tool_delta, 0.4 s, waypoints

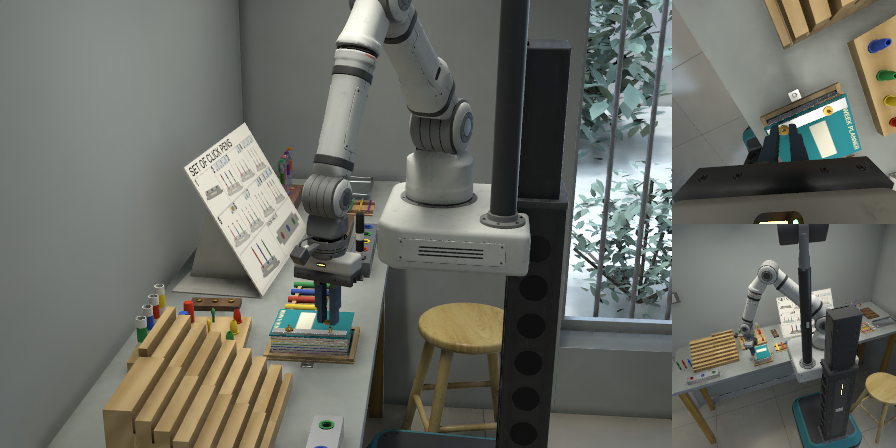R -17 665 1462, 0 100 0, -90 0 44, 13. Base. Camera 1531, 0 32 95, 100 0 0

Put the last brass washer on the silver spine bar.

R492501508500500501495 B500500500
